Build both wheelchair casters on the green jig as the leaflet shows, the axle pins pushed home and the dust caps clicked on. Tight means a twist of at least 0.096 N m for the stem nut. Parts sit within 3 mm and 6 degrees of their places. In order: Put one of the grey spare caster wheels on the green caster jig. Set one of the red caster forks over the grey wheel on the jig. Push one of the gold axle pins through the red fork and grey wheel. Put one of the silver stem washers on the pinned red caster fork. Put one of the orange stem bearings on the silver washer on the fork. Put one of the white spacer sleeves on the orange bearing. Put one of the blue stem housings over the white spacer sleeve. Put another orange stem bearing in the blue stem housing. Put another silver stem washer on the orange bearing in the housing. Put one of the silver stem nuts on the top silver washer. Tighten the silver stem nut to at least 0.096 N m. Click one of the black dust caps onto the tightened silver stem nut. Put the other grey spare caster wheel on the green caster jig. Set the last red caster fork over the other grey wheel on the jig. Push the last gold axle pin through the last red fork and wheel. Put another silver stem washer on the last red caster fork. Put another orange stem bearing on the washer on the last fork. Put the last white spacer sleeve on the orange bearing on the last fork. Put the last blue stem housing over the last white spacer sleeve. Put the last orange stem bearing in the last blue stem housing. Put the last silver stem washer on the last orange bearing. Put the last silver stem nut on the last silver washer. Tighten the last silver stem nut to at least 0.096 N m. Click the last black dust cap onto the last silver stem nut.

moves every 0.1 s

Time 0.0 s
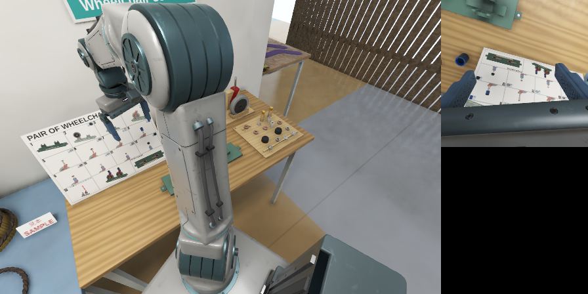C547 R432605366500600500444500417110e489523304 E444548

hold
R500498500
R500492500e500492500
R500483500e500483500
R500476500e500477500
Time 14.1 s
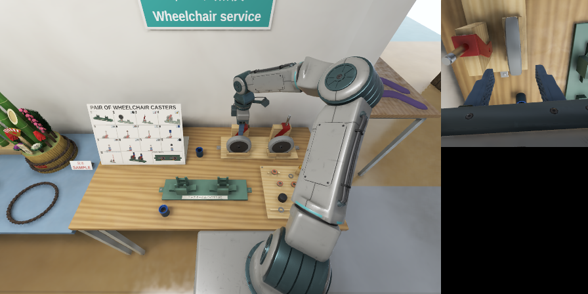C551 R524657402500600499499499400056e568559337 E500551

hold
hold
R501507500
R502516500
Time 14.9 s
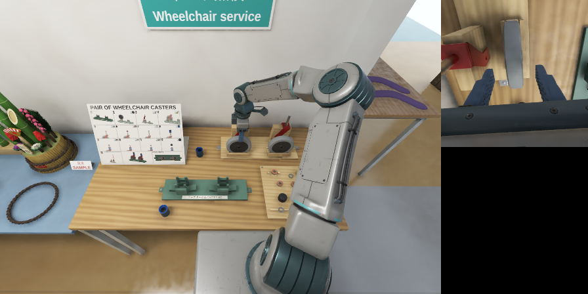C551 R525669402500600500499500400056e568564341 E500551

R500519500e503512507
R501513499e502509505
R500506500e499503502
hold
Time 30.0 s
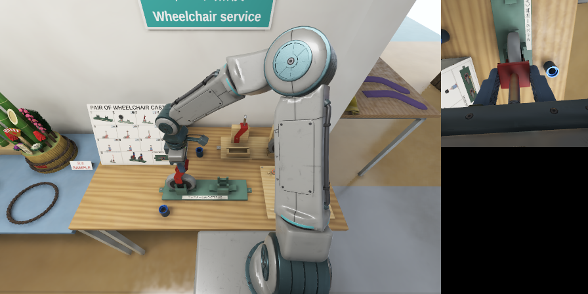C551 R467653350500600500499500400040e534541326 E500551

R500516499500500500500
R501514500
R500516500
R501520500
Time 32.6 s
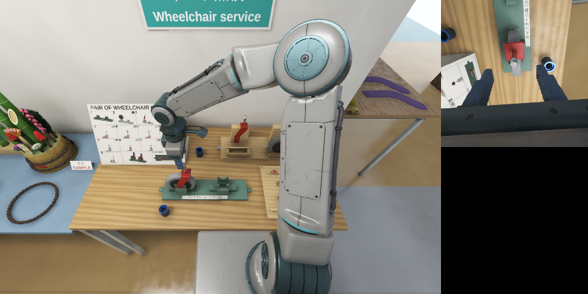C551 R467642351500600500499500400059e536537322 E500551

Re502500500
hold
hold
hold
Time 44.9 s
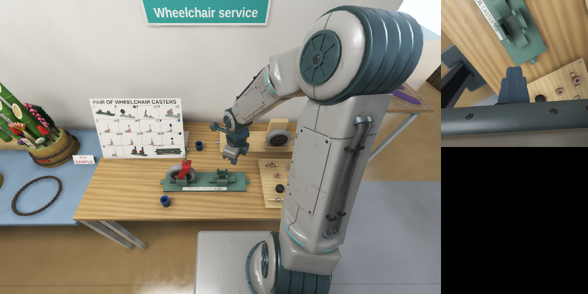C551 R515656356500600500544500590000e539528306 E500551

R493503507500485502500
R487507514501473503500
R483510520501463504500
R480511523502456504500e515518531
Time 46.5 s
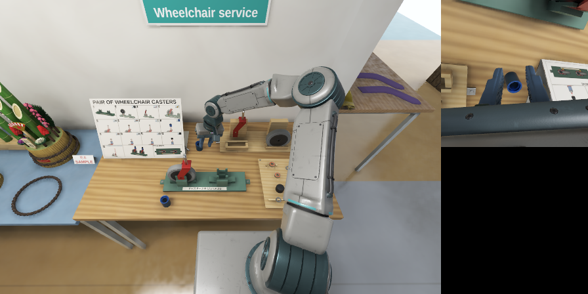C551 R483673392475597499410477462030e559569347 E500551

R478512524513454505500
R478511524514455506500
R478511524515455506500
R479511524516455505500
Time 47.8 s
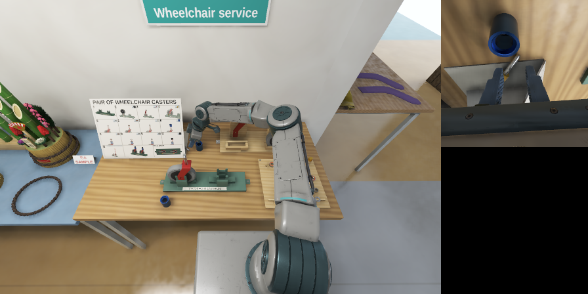C551 R464690409463593500500500400030e551606360 E500551

hold
R497508499
R494516499
R491523499
R491524500
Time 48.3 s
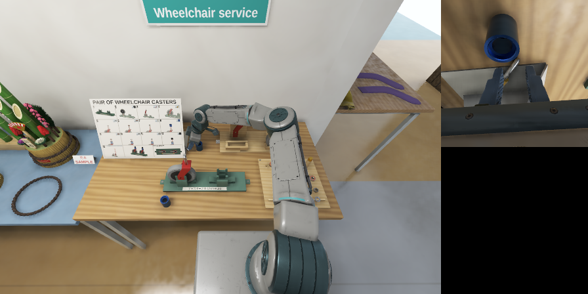C551 R462696409463593500500500400030e549609360 E500551

R493520500
R495514501
R498507504
R499502508
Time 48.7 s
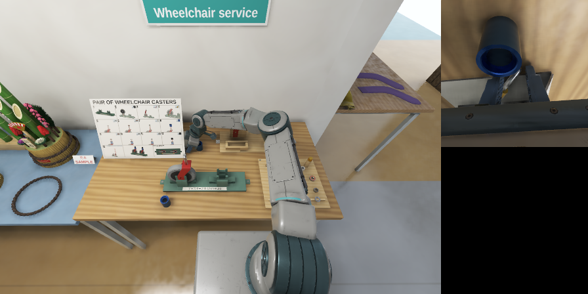C551 R459702410463593500500500400030e545614361 E500551

R500499510
R500500509
R500500509
R500500509
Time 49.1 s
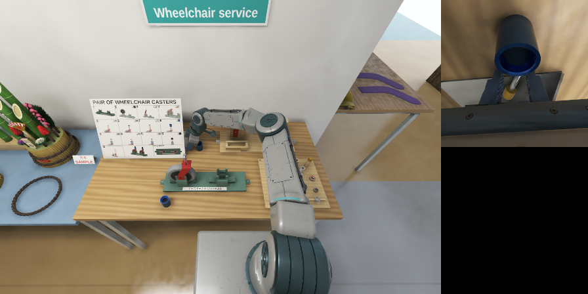C551 R459702413463593500500500400030e543615361 E500551

hold
hold
hold
hold
R500500500500500500470
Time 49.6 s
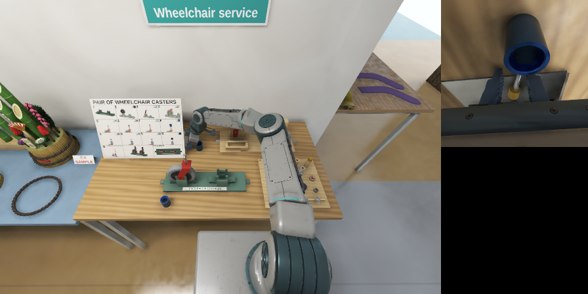C551 R459702415463593500500500400030e543616361 E500551

hold
hold
hold
hold
hold
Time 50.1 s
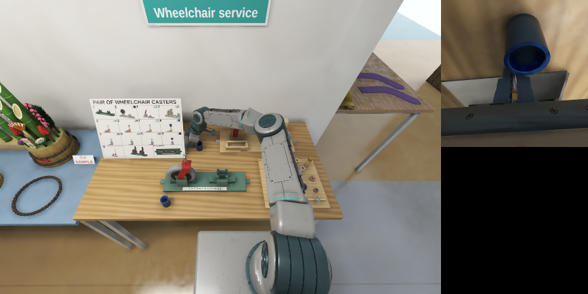C551 R459702415463593500500500400006e543616361 E500551

R501498497500502500500
R501496492500505500500
R501496486500512500500e511484499
R502498482500518500500e512478498
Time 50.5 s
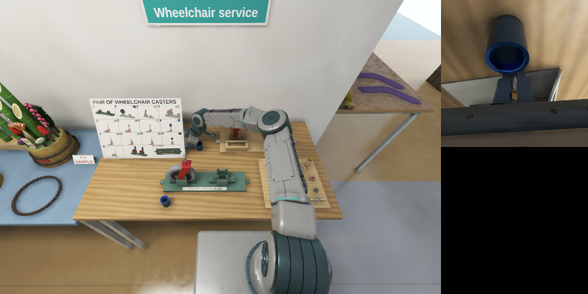C551 R460701411463593505488500401006e545612361 E500551

R504499480500521500500
R507499481499522500500
R513500482499522500500
R518500483499520500500
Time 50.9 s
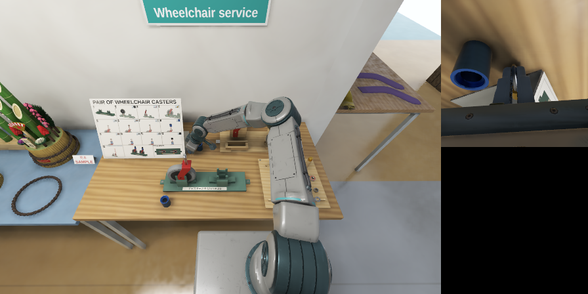C551 R463701404466593515459500409006e547599359 E500551

R523499483
R526499483500502500500
R529499484500491500500
R531499484500483500500e541509495
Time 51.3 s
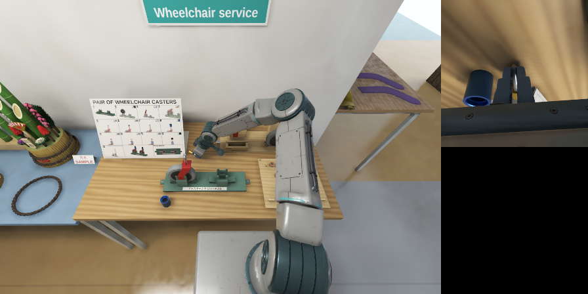C551 R474700397466593515460500408006e552591357 E500551

R531499485499479499500
R530500487499478498500
R527501488499479497500
R524502490499480496500
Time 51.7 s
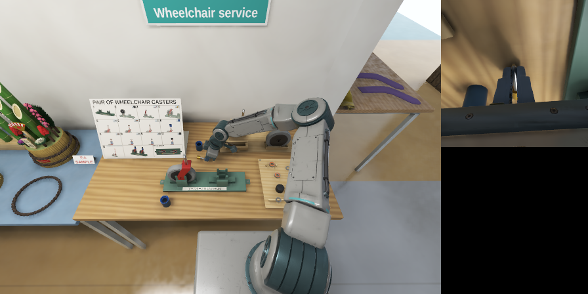C551 R486701391466594503489500401006e568596354 E500551

R519503493500486497500
R512504496500492498500
hold
hold
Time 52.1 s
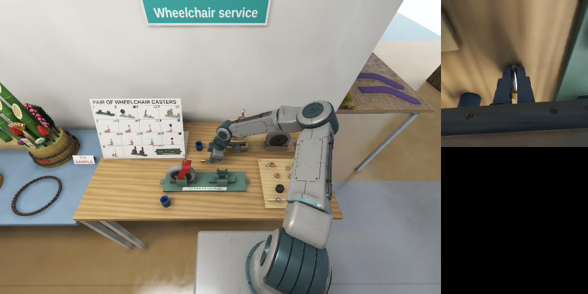C551 R490702390468595500500499400006e572598353 E500551

hold
R500500500500500500524
hold
hold
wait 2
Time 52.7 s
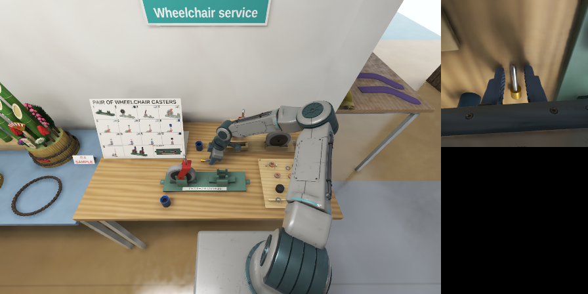C551 R490702390468595500500499400030e572598353 E500551

hold
hold
hold
hold
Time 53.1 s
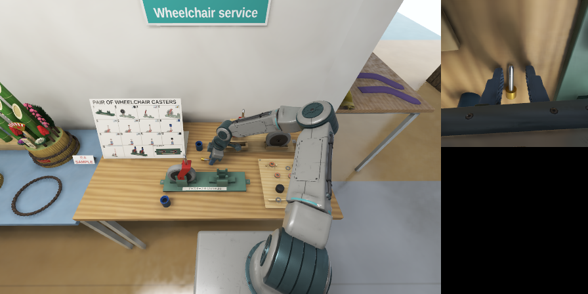C551 R490702390468595500500499400030e572598353 E500551

hold
R502492500
R503481500500501500500
R504465501500505500500e508476491
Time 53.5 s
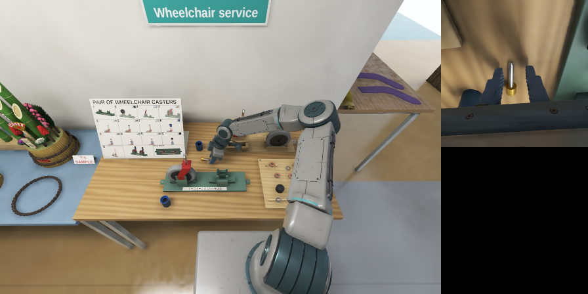C551 R490699390468595500499500400030e572596352 E500551

R503454501500512500500e509466487
R501452503500525501500e500453485
R497458504500537502500e486443484
R493468504499545503500e470441484
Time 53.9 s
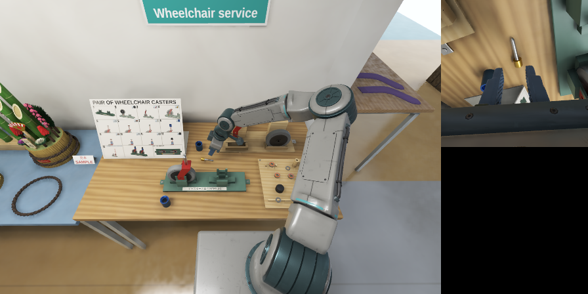C551 R491681391469595510468500405030e572578347 E500551

R491476504499548503506e457444484
R492481504498550503500e449450484
R492482504498550503500e447457483
R493485504497550503500
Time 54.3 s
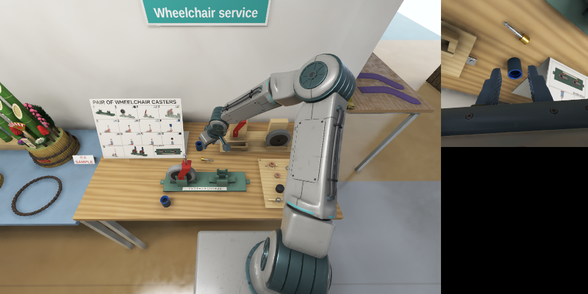C551 R488672393479594527416496446036e553557340 E500551

R493487503497550504500
R494490503497550504500
R494492501497549504500e465492494
R494496501496549504500
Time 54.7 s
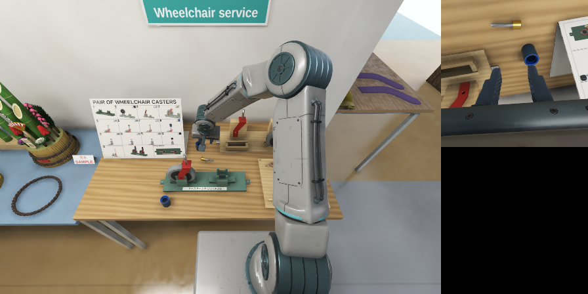C551 R485668394495594533401491512036e536550336 E500551

R494499501495549504500
R493502500495549504500
R492504499495549504500e478512507
R492506498494549504500e481515509
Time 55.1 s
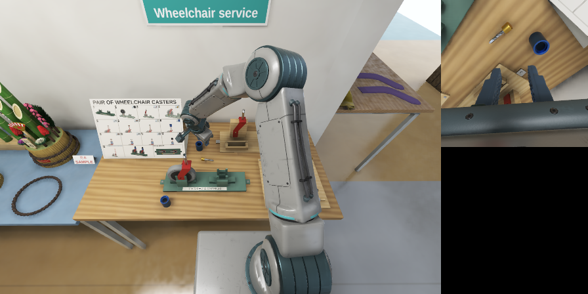C551 R482668394510596525432489573036e526553337 E500551

R493508498493549503500e484519512
R492515498492547503500
R492524497492544503500
R493535498493534502500
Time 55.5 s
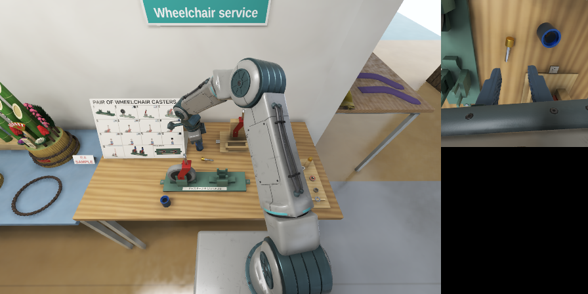C551 R479674393517598505492496600036e519561343 E500551

R495540499496522501500
R498537499498511500500
R500526499e497518509
R500513500e501509505
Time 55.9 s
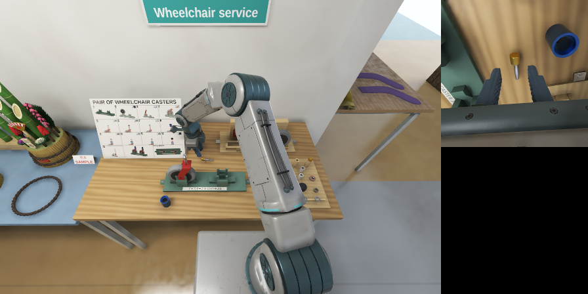C551 R478688393517599497513500599036e515572348 E500551

hold
hold
hold
R500506500500500501500
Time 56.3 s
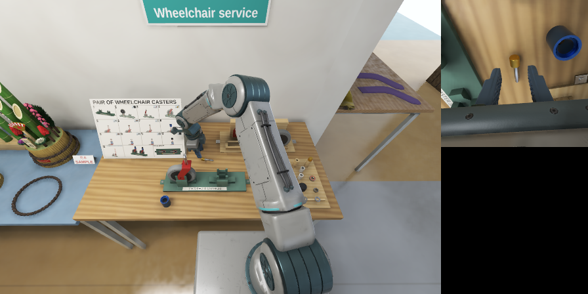C551 R478689393516599498513500599036e516573348 E500551

R501514500
R501524500500499501500
R501528500
R501524500
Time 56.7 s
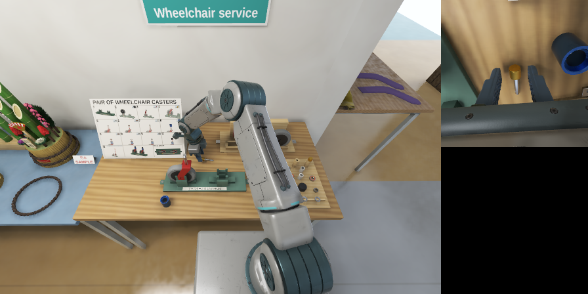C551 R478699393515599498512500599036e514578350 E500551

R501516501
R500507501
hold
hold
R500500499500500500464
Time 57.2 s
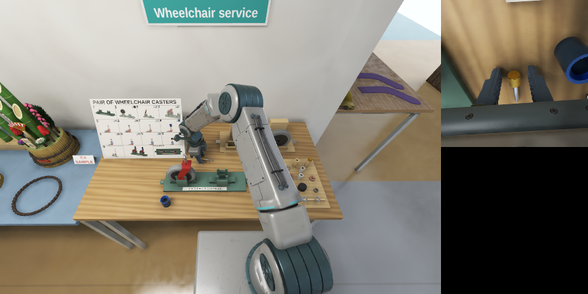C551 R478702393515599498512500599036e513581351 E500551

hold
hold
hold
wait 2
R500491500
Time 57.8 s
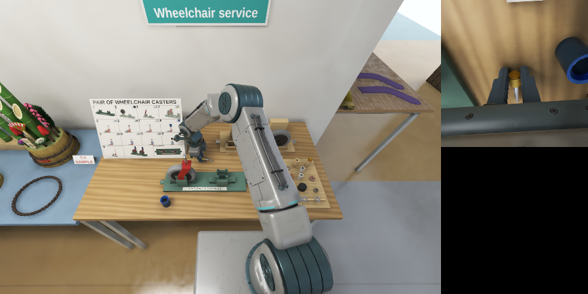C551 R478702393515599498512500599016e513581351 E500551

R500481500
R500466501e509479493
R500457500e511474490
R501451500e511471488
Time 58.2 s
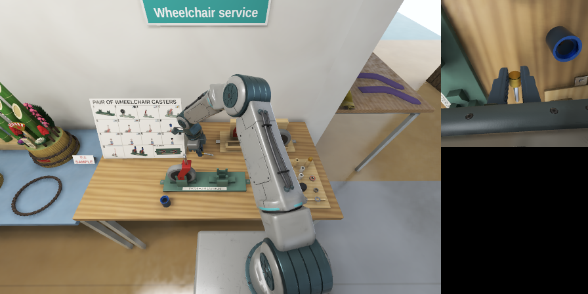C551 R478687393515599498512500599016e516573348 E500551

R500450499e509471486
R500450500e509473486
R500451500e508475486
R500451500e508476485
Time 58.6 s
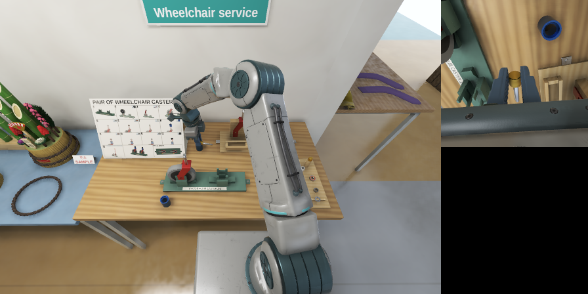C551 R478667393515599498512500599016e520561343 E500551

R500452499500499500500e507477485
R499452495500497500500e507476483
R498453489500494500500e507475480
R496458478501489500500e507472476
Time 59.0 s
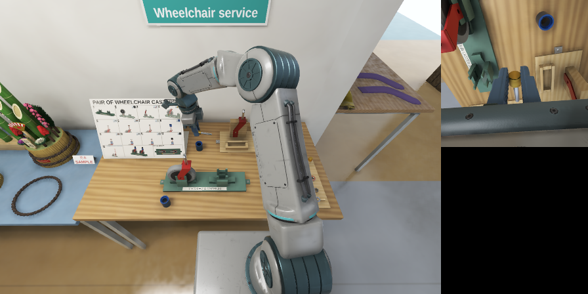C551 R477648390515599499506500600016e523551335 E500551

R494465467501484499500
R491476452501476499500
R488488439502469499500
R487501431502465499500e504473464
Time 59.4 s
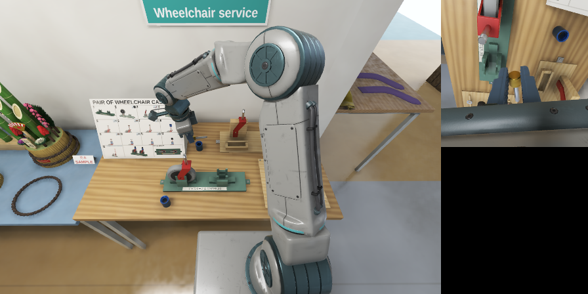C551 R473640370515599508471497596016e525539322 E500551

R486509431502464499500e501479469
R485520435502460498500e495487478
R483529439503456497500e488494486
R482540446503454497500
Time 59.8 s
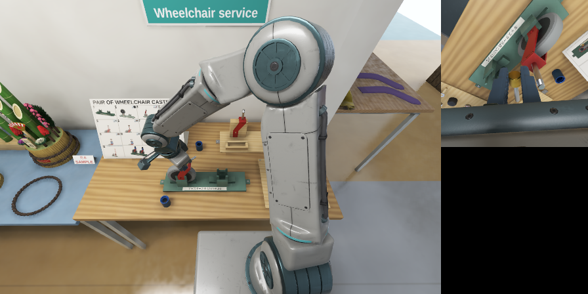C551 R467649344510598519423496564016e523533312 E500551

R481548455502453497500
R482555469502457496500
R484558480502463496500e462530526
R488556494501473498500e466534529
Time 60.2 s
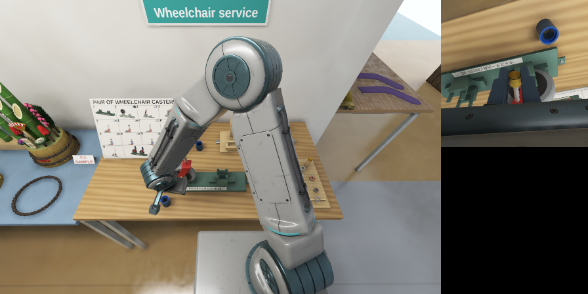C551 R460671332503597525401500512016e510540318 E500551

R493550505501483499500e472534527
R497537511501492500500
R499524510
R500511507
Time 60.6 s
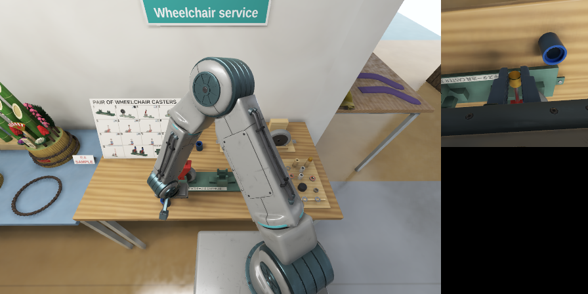C551 R459685336501597526400500501016e501552327 E500551

R500504503500500500500
R500500501
hold
hold
hold
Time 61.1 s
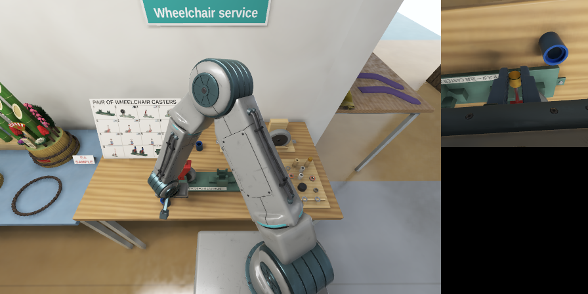C551 R458686336501597526400501501016e501553328 E500551

R501499504
R501499508
R501499511
R500500511
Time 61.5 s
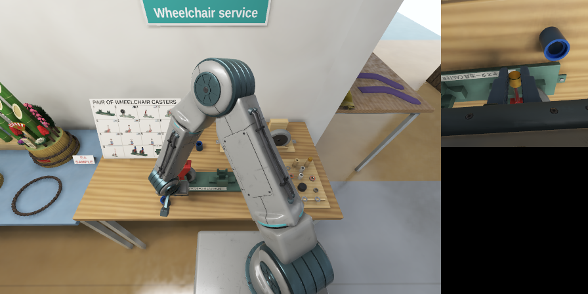C551 R459686339501597526400501501016e502553328 E500551

R500500510
R500500510
R500499511
R500499513
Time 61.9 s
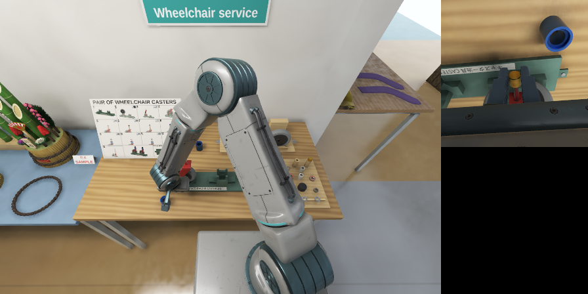C551 R459686343501597526400501501016e503553330 E500551

R500500514
R501500515
R501500515
R500500515
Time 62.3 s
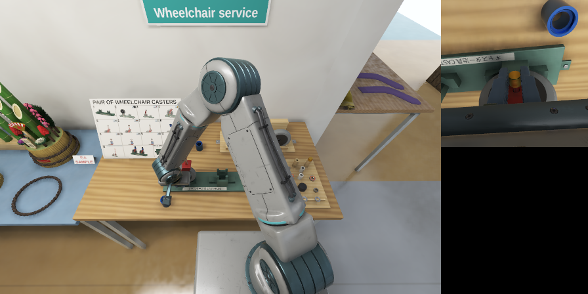C551 R459686349501597526400501501016e505554332 E500551

R499500513
R500500510
R500499506
hold
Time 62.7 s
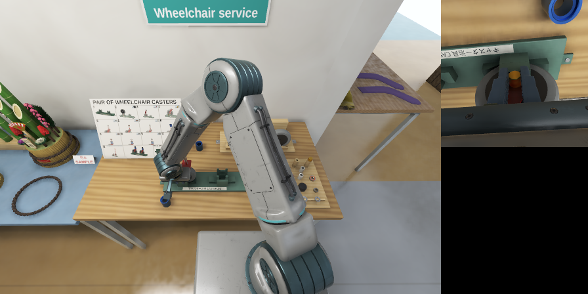C551 R459686353501597525400501501016e506555333 E500551

R500500503501500500500
hold
hold
R500500502
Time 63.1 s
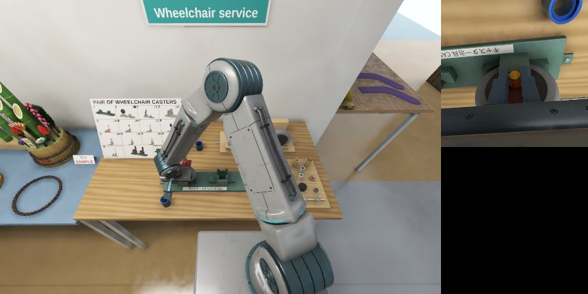C551 R459686353501597525400501501015e506555333 E500551

R500500501501500500514
hold
R500500500
hold
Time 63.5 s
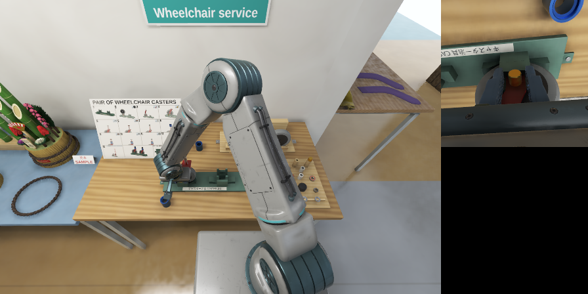C551 R459686353501597526400501501029e506555333 E500551

hold
hold
R500492496
R501483491
R505470485
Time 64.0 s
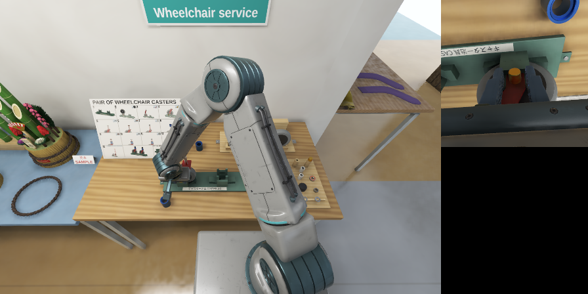C551 R459683351501596526400501501029e507553331 E500551

R513463483499501500500e523471480
R531464490498504501500e535468479
R550473500497506502500e544471480
R563485510496508502500e546477484
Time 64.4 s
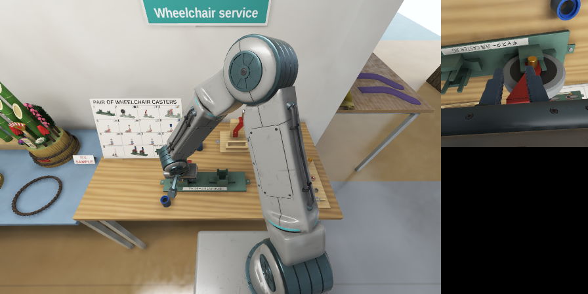C551 R470669347501597524400499505029e519540322 E500551

R568494516496508501510e545485490
R569500520496508501500e544491495
R570503521496508501500e544496497
R570505520496509501500e545499499
